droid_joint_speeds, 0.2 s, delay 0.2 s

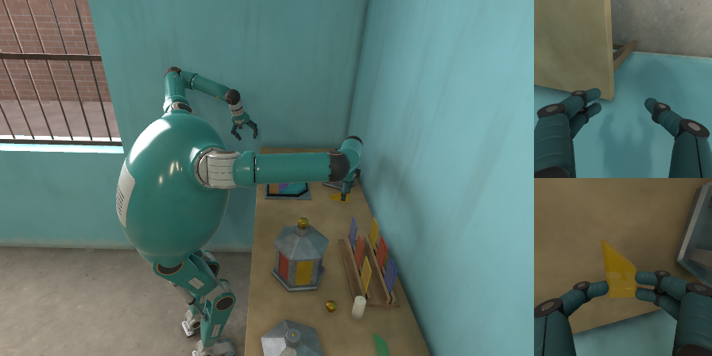R joints 102 55 -84 75 96 -78 0, 598 -211 852, 1 0 -100, 75 66 0, 32, tips 0 -26 130, 12 22 131, -12 23 130. L joints 86 105 -66 136 -101 71 -151, 420 346 932, 34 9 -94, -83 51 -25, 60, tips 0 39 145, 12 -38 147, -12 -38 147. Torso joints 427. Base. Camera -240 -1026 1627, 42 74 -53, 87 -49 2

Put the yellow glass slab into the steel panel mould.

[0.05, 0.23, 0.01, 0.55, 0.05, -0.02, -1.09, 0.87, 0.000, 0.000, 0.000, 0.000, 0.000, 0.000, 0.000, 0.000, 0.000, -0.02, -0.01, -0.01, -0.01, -0.02, -0.01, 0.00, 0.52, 0.000, 0.000, 0.000, 0.000, 0.000, 0.000, 0.000, 0.000, 0.000, 0.004, 0.000, 0.000, 0.00]
